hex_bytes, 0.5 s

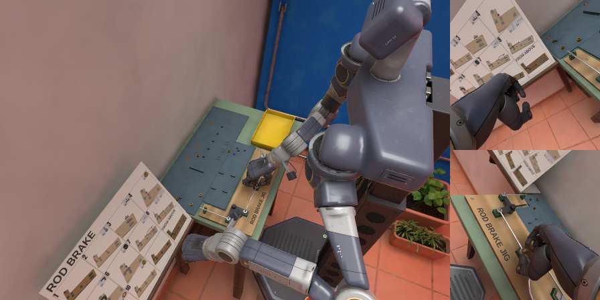R 116 983 654, -2 100 -1, -99 -2 -11, 13, tips 18 27 107, 18 67 108, 6 43 73, -10 39 63, -22 40 57. L -84 941 372, 0 100 0, 92 0 -40, 3, tips 18 -34 106, 18 -60 108, 7 -44 74, -10 -40 66, -22 -39 60. Base. Camera 1005, 0 76 65, 100 0 0

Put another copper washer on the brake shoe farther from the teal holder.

80180774A7F77F9802DC98008008008008008008007FE80C80180C8137FD7FC80E800800800800800800F6E800800800800800800800800800800800800800800800800800800
